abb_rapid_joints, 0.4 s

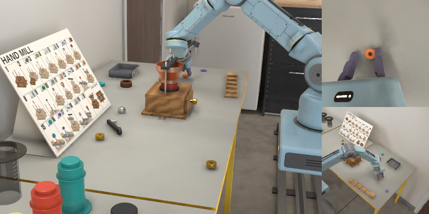R joints 32 54 9 82 -75 62 -79, 568 -380 786, -16 -57 -81, -97 25 1, 41. Torso joints 427. Base. Camera 230 1432 1312, 23 -91 -35, -97 -25 2
MoveAbsJ [32.1,54.1,9.2,82.5,-75.1,61.8,-78.5], vmax, fine, tool0;
g_MoveTo 41.4;
Set_torso [427.2];
Set_base [0.0,0.0,0.0];

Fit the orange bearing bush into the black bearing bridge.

MoveAbsJ [32.1,54.0,9.2,82.4,-75.0,61.9,-78.7], vmax, fine, tool0;
g_MoveTo 2.5;
Set_base [0.0,-0.2,0.0];
